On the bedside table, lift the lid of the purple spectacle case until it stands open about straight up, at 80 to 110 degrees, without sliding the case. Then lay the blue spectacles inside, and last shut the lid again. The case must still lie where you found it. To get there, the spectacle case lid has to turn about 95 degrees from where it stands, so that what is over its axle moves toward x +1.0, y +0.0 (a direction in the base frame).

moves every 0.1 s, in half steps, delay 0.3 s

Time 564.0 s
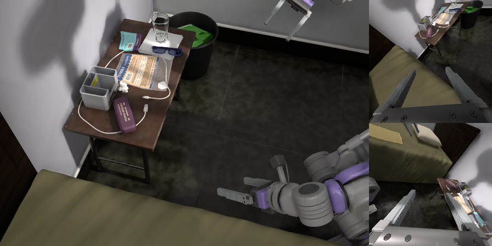C554 R579721506440549437420470552080e630616495 L534726366444567549581530550080e642619357

hold
R500502500
R500506500 L500498500
R500510500e501512498 Le508504503
R500516500e500518494 Le511510504
R500520500e499522496 Le513512505
R500524500e499526497 Le515512505
R500530500e497532497 L500498500e517516506
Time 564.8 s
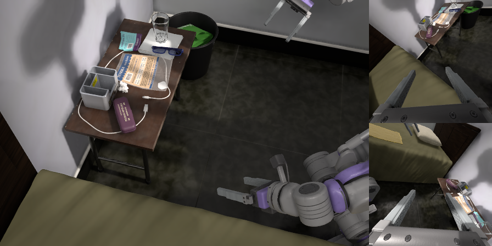C554 R579723506440549437420470552080e630618495 L534726366444567549581530550080e644621358

R500534500e498536495 Le521518505
R500536500e495538496 Le521520505
R500540500e496540494 Le523522506
R500542500e493542495 Le521524505
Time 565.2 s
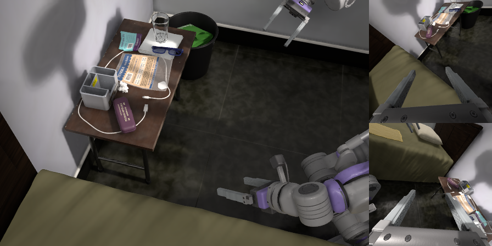C554 R579729506440549437420470552080e629625494 L534726366444567549581530550080e647624359

R500542500e493542495 Le521526505
R500542500e494544494 Le521528505
R500540500e494542492 Le521528505
R498540499e494542494 Le520528505
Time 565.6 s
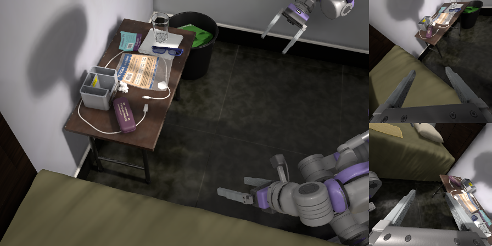C554 R579737506440549437420470552080e628632494 L534726366444567549581530550080e651628360

R498538499e494540494 L500500500e518528504
R500536500e496538494 Le516528503
R502532501e496534494 Le515526505
R502528501e497528497 L500502500e511522504
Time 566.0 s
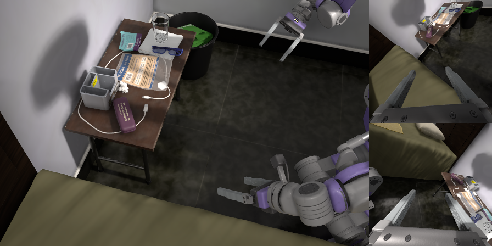C554 R579747506440549437420470552080e626644492 L534726366444567549581530550080e657635362

R500524500e496524501 Le508518503
R500520500e497520503 Le506514502
R500516500e497514503
R500512500e494510504
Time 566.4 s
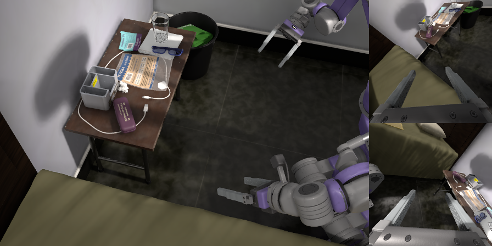C554 R579754506440549437420470552080e625650492 L534726366444567549581530550080e659640362

R500508500
hold
hold
R470506494511496504460 L487510514504496499460
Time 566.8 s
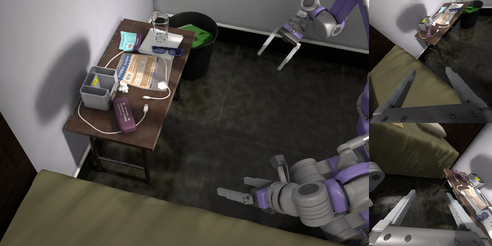C554 R579757506440549437420470552080e625653492 L534726366444567549581530550080e660642362

R437514486523494508460 L469520529507492498460
R400520476535490510460 L451532544511488498460
R375524471546486514460 L442540556514484496460
R361526468552486516460 L437544560517482495460
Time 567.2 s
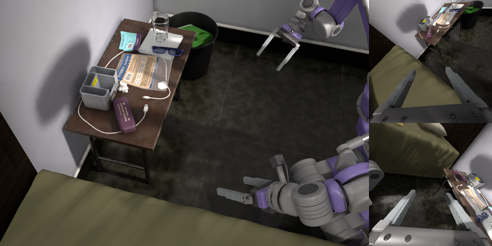C554 R575758506440552439420465549080e623652489 L532727368443566549580529553080e657643362

R358526470552486516460 L434544562518482496460
R358524470551486518469 L434542562518482496470
R358524470551486518500 L436542562517482495500
R358522470551486518500 L436542562516482497500
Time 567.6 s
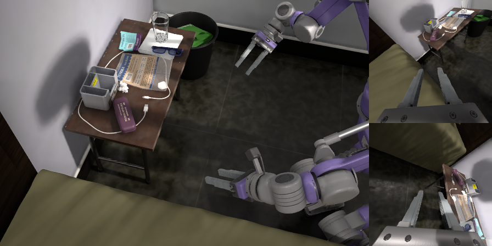C554 R547764499440565452420445524024e617651476 L519736381440562549574520565023e645649363

R357522471553484518500 L434542562516482497500
R357522471553484518500 L435544560517482495500
R356522471551486518500 L437544560517482495500
R356520471551486518500 L437546560516482497500
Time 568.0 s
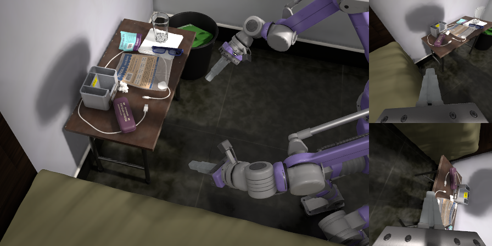C554 R520768493437571469426433496000e612653470 L507744393435558549565510575000e636656365

R356520471551486518500 L438548561516482497500
R356520471551486518500 L444556557517482495500
R357522473551486518500 L450564552518482496500
R357530486553484518500 L455570550518482498500
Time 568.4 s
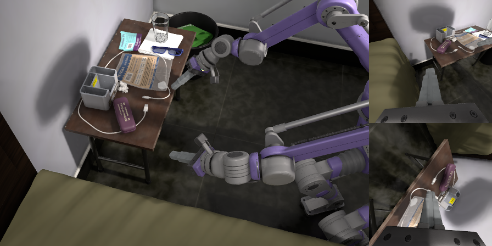C554 R485774486430571491439434456000e597666464 L490756408430554546553496585000e621672372

R365538499551486518500 L461572546516484497500
R393538509542488515500 L470560538512488496500
R426530512528492510500 L481542525510490497500
R463516510515496505500 L491520514504494499500
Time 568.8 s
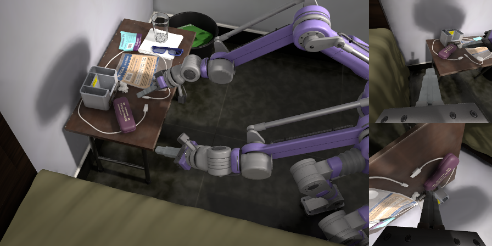C554 R453779482421561508454450427000e584688461 L480770420425550544541483590000e613689379

R489506507
hold
L501500498
R499502502
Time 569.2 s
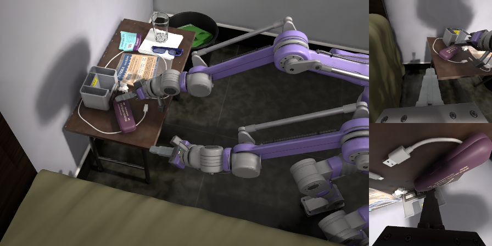C554 R440785483418555514460462416000e580700462 L476778425424549542535477591000e611696381

hold
R493500502
R479500505501500503500
R472502507
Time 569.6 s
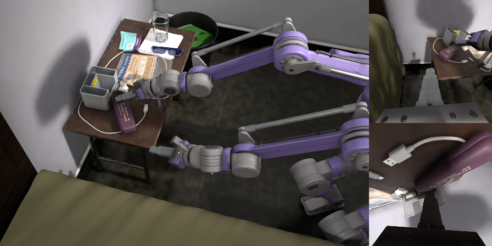C554 R440785484417554515460462416000e580701462 L476778424424549542535477591000e611696381

R473502505
R477500505
R480500504
R482500504
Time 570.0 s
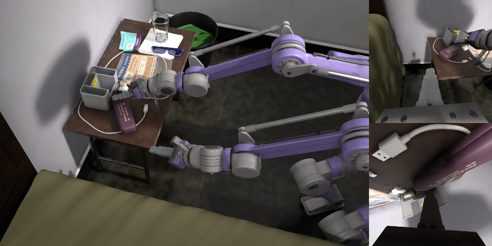C554 R435785485417554515461462416000e579707463 L476778424424549542535477591000e611696381

R482500502
R487500502
hold
hold
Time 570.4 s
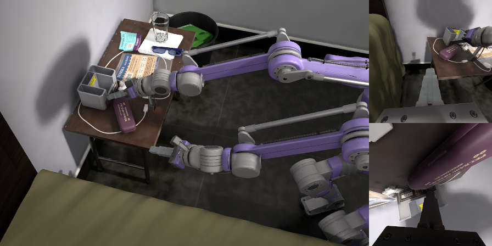C554 R431785486417554515461462416000e578714464 L476778424424549542535477591000e611696381

hold
R517488493497506497540
R535478485494514494540
R548476472489522490540
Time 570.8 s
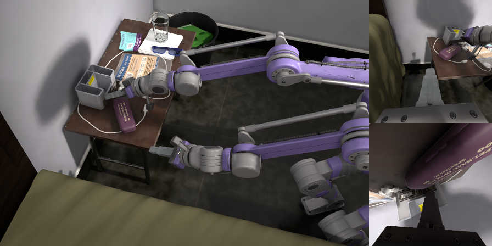C554 R429785486417553515461462416000e578716464 L476778424424549542535477591000e611696381

R551484463486528487540
R549494449483534483540
R546502442479540480535
R545506437479544480500
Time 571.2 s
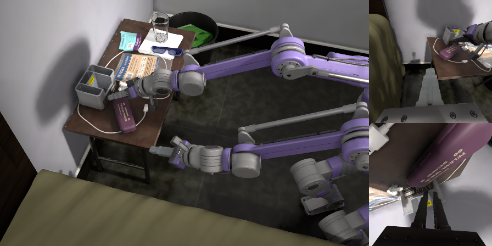C554 R437781481422559521449460424026e580699458 L476778424424549542535478591000e611696381

R545506437479542480500
R541506442481538483500
R535506449482534485500
R521504469491520490500
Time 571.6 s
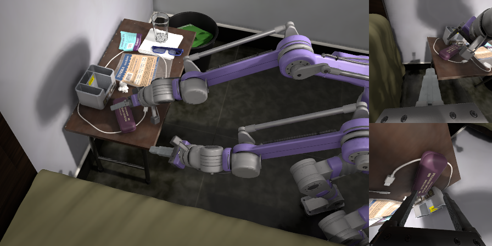C554 R447781470437571531426459446068e581696452 L476778424424549542535478591000e611696381

hold
hold
R498500499498500499500
hold
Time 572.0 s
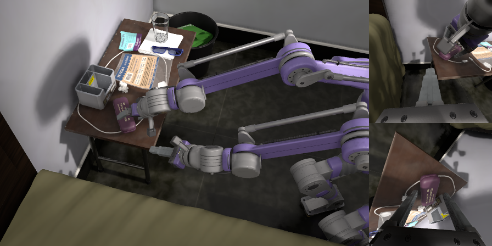C554 R454782460453581535412462470068e581698446 L476778424424549542535477591000e611696381

R499500502500500500500
R499504504
R490518509501500498500
R484534516
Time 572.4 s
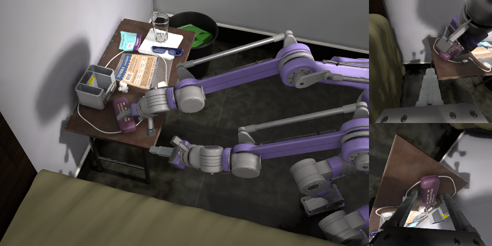C554 R454782460454582535412463471068e581698447 L476778424424549542535477591000e611696381

R484534516501500498500
R487526512
R488520509
R489518507
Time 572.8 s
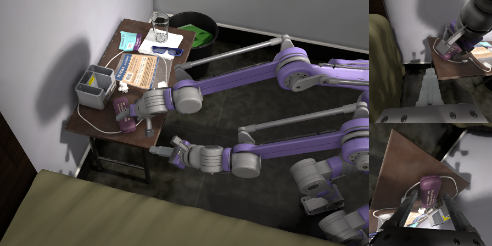C554 R452787462455582535411464471068e579707448 L476778424424549542535477591000e611696381

R494512504
hold
hold
R499504502500500500494
